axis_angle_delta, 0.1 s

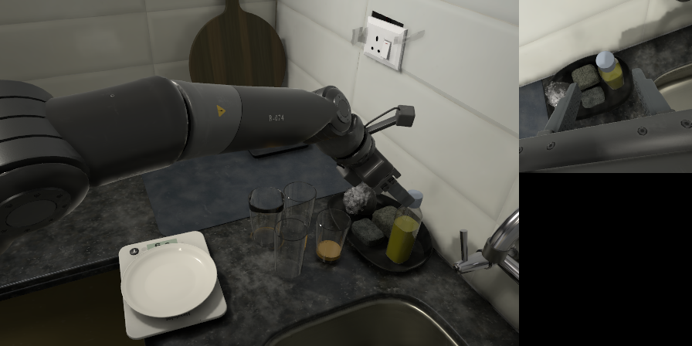R 96 -814 1041, -6 -70 -71, -100 10 -1, 69. Camera -364 -365 1488, 75 -32 -58, -38 -92 1

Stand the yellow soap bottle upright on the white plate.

position: 0.0 -0.2 -0.4
